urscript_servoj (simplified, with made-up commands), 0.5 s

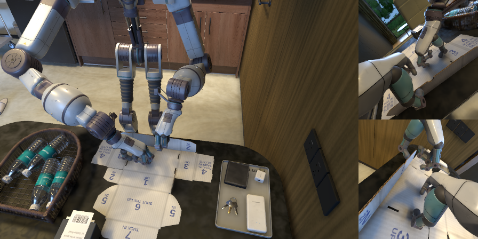R joints 69 25 -86 87 73 -42 -23, 614 109 8, 0 1 -100, 18 98 1, 33, tips 23 22 137, 23 96 139, 8 55 93. L joints 9 20 -5 121 21 -73 1, 546 223 63, 2 -2 -100, -97 25 -3, 31, tips 24 -23 136, 24 -94 138, 8 -54 93. Torso joints 536. Base. Camera 1261 335 910, -72 -5 -70, -7 100 0
right: servoj([1.2056, 0.4375, -1.5057, 1.5135, 1.2686, -0.7272, -0.4036])
right: rq_move(184)
right: set_thumb([0.023, 0.022, 0.137])
right: set_index([0.023, 0.096, 0.139])
right: set_middle([0.008, 0.055, 0.093])
left: servoj([0.1513, 0.3555, -0.0850, 2.1108, 0.3687, -1.2812, 0.0196])
left: rq_move(189)
left: set_thumb([0.024, -0.023, 0.136])
left: set_index([0.024, -0.094, 0.138])
left: set_middle([0.008, -0.054, 0.093])
set_torso([0.536])
set_base([0.000, 0.000, 0.0000])

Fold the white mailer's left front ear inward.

right: servoj([1.1225, 0.4640, -1.4572, 1.6769, 0.8116, -0.8002, 0.2039])
right: rq_move(185)
right: set_thumb([0.024, 0.022, 0.136])
right: set_index([0.023, 0.094, 0.138])
left: servoj([-0.0152, 0.4614, 0.0819, 2.2236, 0.5491, -1.2432, -0.0493])
left: rq_move(194)
left: set_thumb([0.024, -0.025, 0.135])
left: set_index([0.024, -0.090, 0.136])
left: set_middle([0.009, -0.054, 0.093])
set_base([0.000, 0.000, -0.0001])
